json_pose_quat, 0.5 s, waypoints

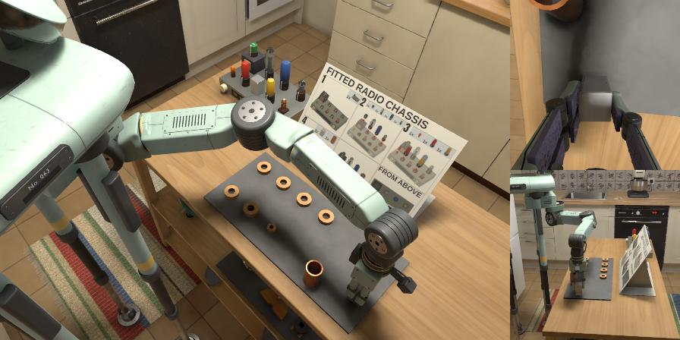R 238 -653 65, 0 0 -100, 96 -27 0, 33. Base. Camera -177 -581 908, 57 27 -77, 42 -91 0
{"arm": {"position": [0.238, -0.653, 0.065], "rotation": [0.000, 0.796, 0.605, 0.001], "gripper": 0.033}, "base": [0.000, 0.000, 0.000]}

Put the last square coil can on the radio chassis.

{"arm": {"position": [0.285, -0.616, 0.131], "rotation": [-0.001, 0.800, 0.599, 0.001], "gripper": 0.022}}
